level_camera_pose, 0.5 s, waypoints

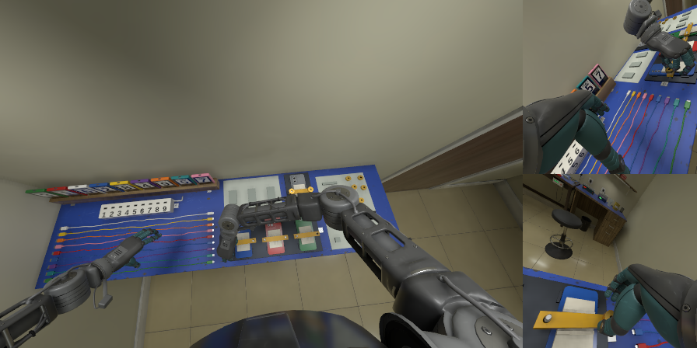R -124 817 -24, 0 100 0, -31 0 -95, 42, tips 14 14 125, 24 71 125, 7 72 125, -10 40 66. L -423 709 -27, 0 100 0, -44 0 -90, 96, tips 15 12 123, 21 -106 124, 4 -106 125, -13 -107 122. Base. Head -9 69. Camera 864, 0 93 36, 100 0 0
R469704244500600500469500405042t500500500i500500500m500500500r500500500 L394677243500600500456500410096t500500500i500500500m500500500r500500500 B500500500 E500500

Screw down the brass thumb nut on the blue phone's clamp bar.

R464704241500600500469500405027t502515499i500501500r500500499 E499500
